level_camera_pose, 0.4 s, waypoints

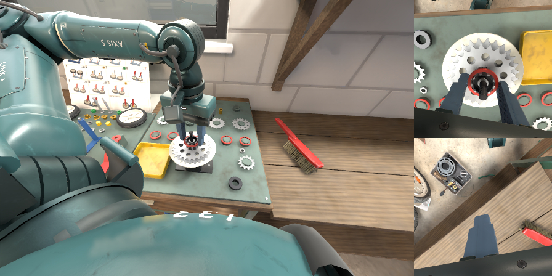R 406 196 49, 0 100 0, -84 0 55, 0. L -41 260 260, -1 100 0, -93 -1 37, 42. Base. Head 33 45. Camera 390, 0 71 71, 100 0 0
R601549262500600500416500555000 L490565315499600500407499537042 B500500500 E500500

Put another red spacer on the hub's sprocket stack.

L490568315499600500407499537032 E499500
